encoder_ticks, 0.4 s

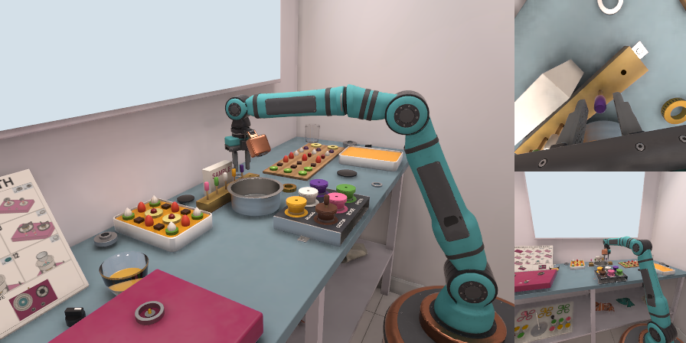R joints -26 20 75 0 84 -139, 779 355 88, 0 0 -100, -26 -96 0, 37. Base. Camera -202 1181 524, 69 -64 -33, -68 -73 -2
1749,2277,2903,2050,3009,472,37,0,0,2048

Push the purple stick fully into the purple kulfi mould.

1749,2278,2908,2050,3005,472,0,0,0,2048
